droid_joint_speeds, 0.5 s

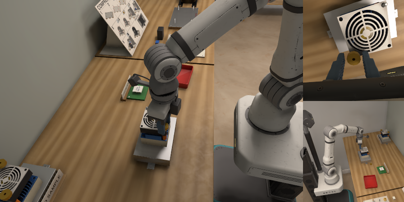R joints -35 9 110 0 60 44, 420 256 144, 0 0 -100, -15 -99 0, 33. Torso joints 360. Camera 324 642 650, 22 -67 -71, -96 -26 -6

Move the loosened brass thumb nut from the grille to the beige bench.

[0.00, 0.00, 0.00, 0.00, 0.00, 0.30, 0.85, 0.000]
